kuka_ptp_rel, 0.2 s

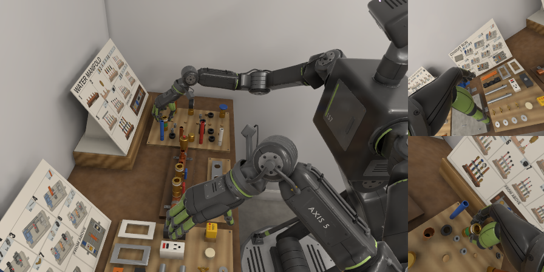R joints 40 40 -25 68 51 -61 -7, 610 -384 862, 0 -1 -100, 99 17 0, 20, tips 15 28 124, 24 62 125, 6 64 125, -9 40 60, -21 40 54. L joints 74 59 -50 107 64 -90 39, 519 298 1113, 0 0 -100, -100 0 0, 96, tips 15 12 123, 21 -106 124, 4 -106 125, -13 -107 122, -28 -104 102. Torso joints 450. Base. Camera 584 650 1635, -11 -76 -64, -99 8 8

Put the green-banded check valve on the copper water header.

R: PTP_REL {A1 0.57, A2 0.48, A3 0.13, A4 1.08, A5 0.10, A6 -1.33, A7 0.62}
R: GRIP(5.7)
R: SET_ring({ring_x -0.9, ring_y 0.0, ring_z -1.5})
R: SET_little({little_x -0.7, little_y 0.3, little_z -2.2})
